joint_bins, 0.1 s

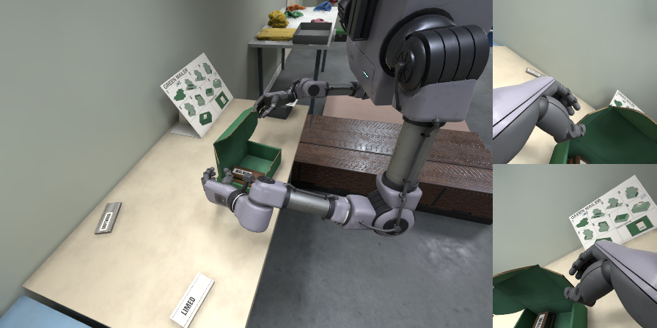R joints -41 9 137 26 -24 55, 353 -215 182, 54 75 -38, 81 -58 2, 24, tips 15 28 125, 22 66 126, 5 67 125, -13 67 121, -33 68 109. L joints -5 12 113 72 -50 24, 484 120 181, 8 -97 -24, -100 -8 -2, 26, tips 15 -26 125, 22 -68 125, 5 -66 126, -13 -68 121, -33 -68 110. Torso joints 494. Base. Camera 335 651 714, 8 -72 -68, -100 -4 -7

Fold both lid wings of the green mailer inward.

131 125 126 139 129 120 39 128 129 128 128 126 128 128 126 128 128 126 128 128 127 128 130 122 127 123 125 128 44 128 126 128 128 129 127 128 130 128 128 129 128 128 130 127 128 128 128 128
